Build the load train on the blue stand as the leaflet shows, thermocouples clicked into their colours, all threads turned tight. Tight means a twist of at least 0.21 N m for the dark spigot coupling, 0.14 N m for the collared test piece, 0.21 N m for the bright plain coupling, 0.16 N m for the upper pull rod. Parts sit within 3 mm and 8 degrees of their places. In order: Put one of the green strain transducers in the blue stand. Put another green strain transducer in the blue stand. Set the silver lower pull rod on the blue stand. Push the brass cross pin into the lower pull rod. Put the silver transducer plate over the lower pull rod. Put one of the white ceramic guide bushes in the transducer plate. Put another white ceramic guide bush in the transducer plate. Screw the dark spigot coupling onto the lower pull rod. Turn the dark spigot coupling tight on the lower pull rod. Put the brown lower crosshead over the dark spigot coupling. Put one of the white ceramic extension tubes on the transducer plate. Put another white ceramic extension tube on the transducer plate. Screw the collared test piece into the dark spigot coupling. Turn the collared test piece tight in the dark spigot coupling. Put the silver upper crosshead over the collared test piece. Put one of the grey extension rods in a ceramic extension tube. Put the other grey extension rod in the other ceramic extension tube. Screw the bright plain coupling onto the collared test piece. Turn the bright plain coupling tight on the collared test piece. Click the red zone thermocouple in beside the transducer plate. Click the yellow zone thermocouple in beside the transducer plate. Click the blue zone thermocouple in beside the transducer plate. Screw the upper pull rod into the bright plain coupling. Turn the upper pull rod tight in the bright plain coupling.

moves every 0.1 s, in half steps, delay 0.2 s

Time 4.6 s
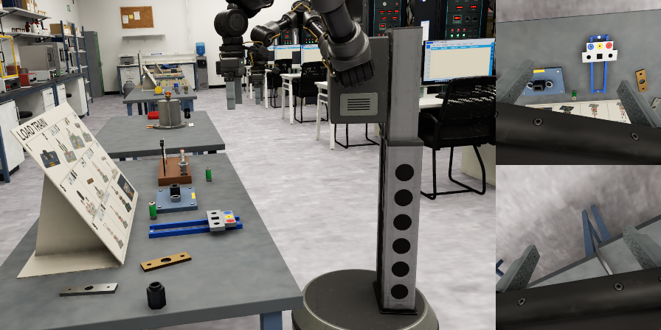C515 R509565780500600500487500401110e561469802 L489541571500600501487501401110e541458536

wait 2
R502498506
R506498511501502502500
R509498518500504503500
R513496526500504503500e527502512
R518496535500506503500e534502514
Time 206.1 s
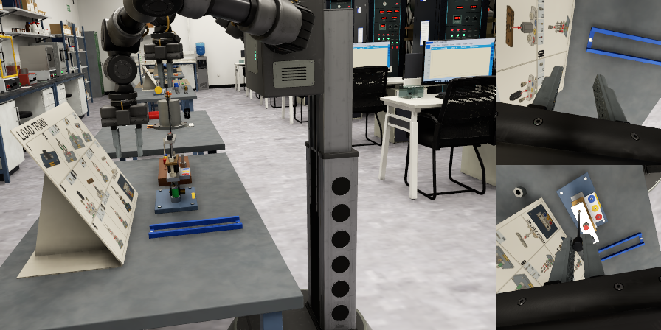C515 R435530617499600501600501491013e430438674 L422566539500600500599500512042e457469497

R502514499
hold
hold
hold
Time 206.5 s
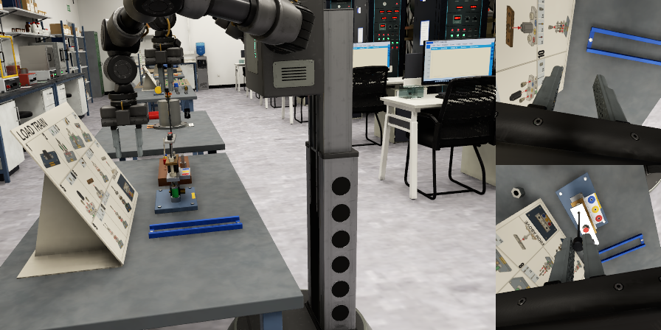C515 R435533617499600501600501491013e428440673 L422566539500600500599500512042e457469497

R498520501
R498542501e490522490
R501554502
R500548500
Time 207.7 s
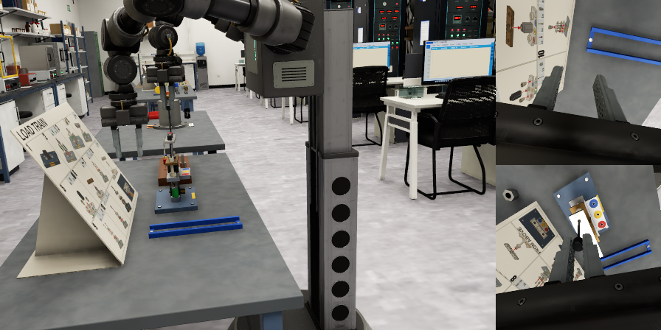C515 R435547617499600501600501491013e424449670 L422566539500600500599500512042e457469497

R501524502
R501548502
R500560500
R499560498
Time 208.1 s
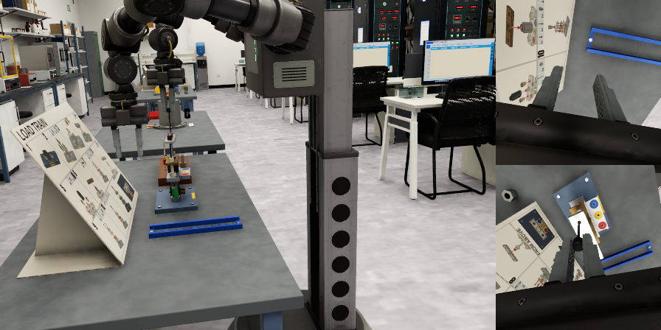C515 R435550617499600501600501491013e424451670 L422566539500600500599500512042e457469497

R500560500
R501556502e490538485
R501540502
R500520500
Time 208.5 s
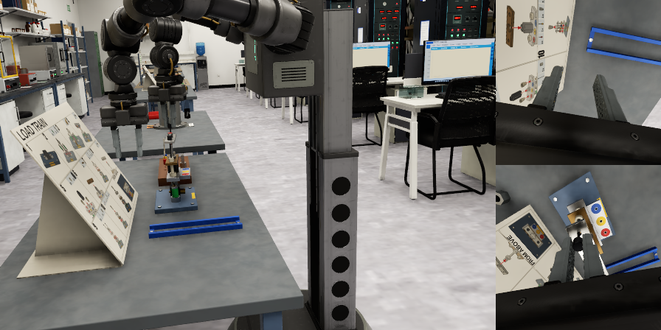C515 R434563617499600501600501491013e420461667 L421566539500600500599500512042e457469497

R500506500
hold
hold
R500500500500500500511
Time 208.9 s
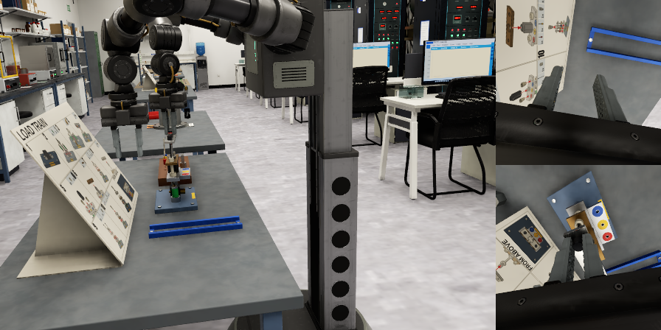C515 R434567617499600501600501491013e419464665 L422566539500600500599500512042e457469497

hold
hold
hold
R501496502
R501476502
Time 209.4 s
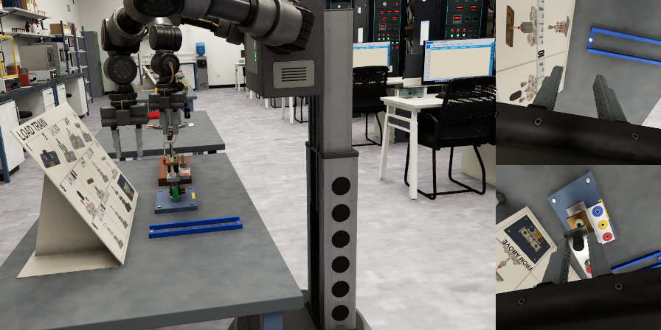C515 R434567617499600501600501491024e419464665 L422566539500600500599500512042e457469497

R495456504500500500530
R473450511
R448462524
R424496533
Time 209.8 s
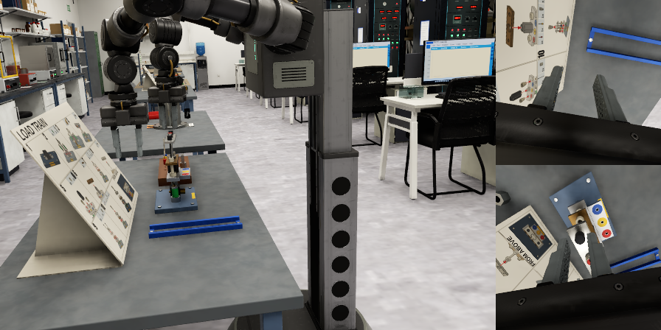C515 R434561617499600501600501491024e420461667 L422566539500600500599500512042e457469497

R413532539
R413554539500502500500e482542535
R416562536e484544528
R422570534498502501500e485550520
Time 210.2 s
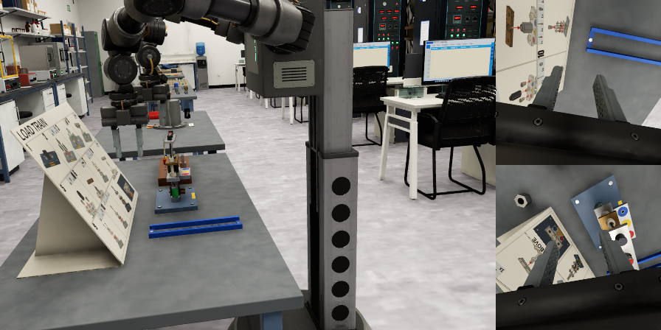C515 R418562624500600501600501491054e419461676 L422566540500600500599500512042e457469497

R427574533
R430578531
R431584529
R436588529498502501500
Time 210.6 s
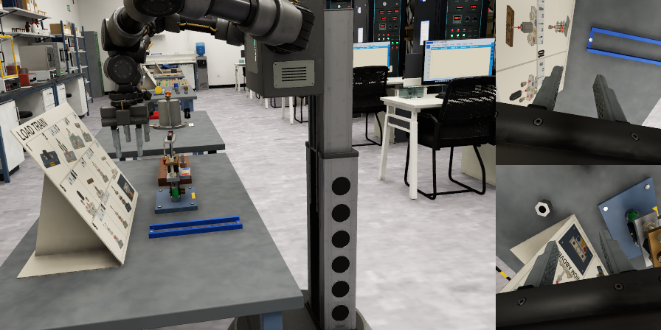C515 R402576631500600501599500490054e415471680 L422566539500600500599500512042e457469497

R440590525e493584503
R454588519
R466582515
R478568508e502570493
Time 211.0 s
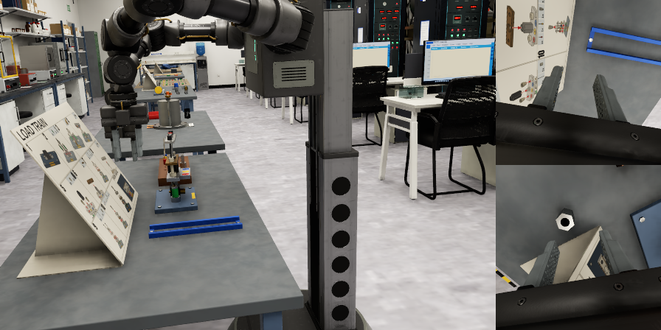C515 R389594637500600500599500489054e413486681 L422566539500600500599500512042e457469497

R490552503
R497528500
R500510500
hold
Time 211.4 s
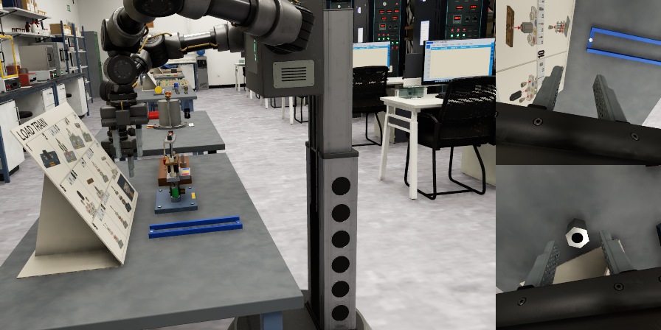C515 R385607639500600500599500489054e414500680 L422566539500600500599500512042e457469497

hold
hold
R497504497
R495512494500498497500
R498520494500496497500
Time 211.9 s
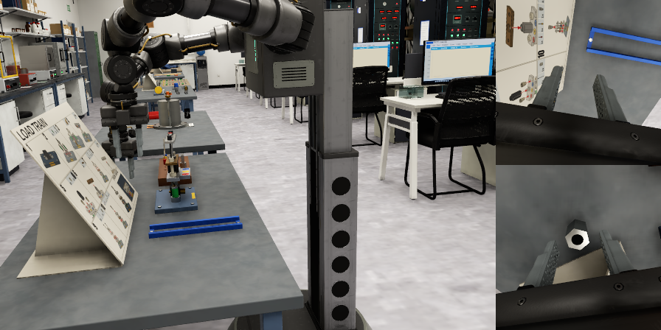C515 R385608639499600500599501489054e414501680 L422566539500600500599500512042e457469497

R500526497500498500500
R500528500
R501526502
R500518500
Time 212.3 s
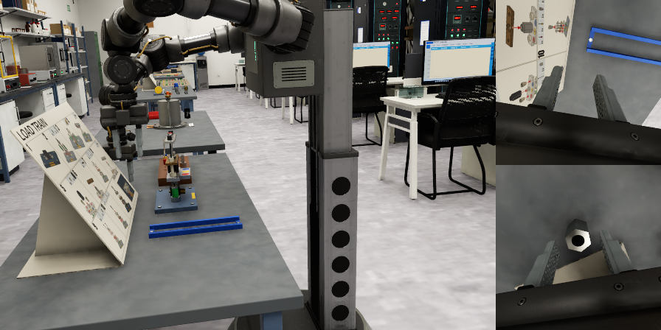C515 R384612638500600500600500491054e414505677 L422566539500600500599500512042e457469497

R500512500
hold
hold
R500500500500500500460
